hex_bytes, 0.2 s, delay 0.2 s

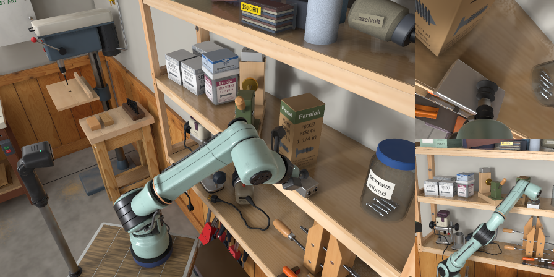R 206 566 636, 70 59 41, 71 -65 -27, 40. Camera 2136, -4 56 82, 100 7 0

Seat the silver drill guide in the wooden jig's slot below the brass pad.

7CA8AB78C8736C58FD000
